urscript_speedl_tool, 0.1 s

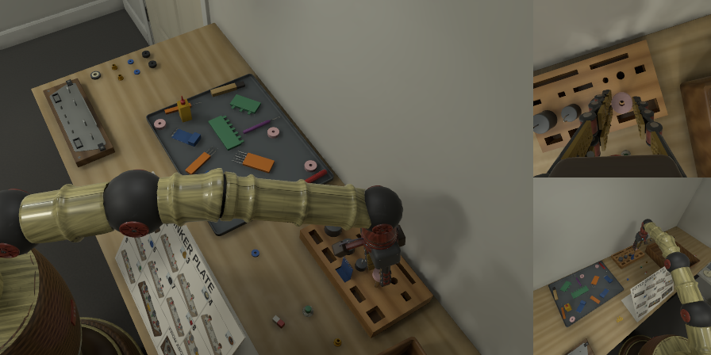R 240 1073 517, 18 98 5, 26 0 -97, 32. Base. Camera 1196, -1 81 58, 100 1 0

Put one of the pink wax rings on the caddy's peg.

speedl(in_tool([-0.009, 0.005, 0.028, -0.04, 0.05, -0.01]), a=5)
rq_move(212)
set_base([0.000, 0.000, 0.00])
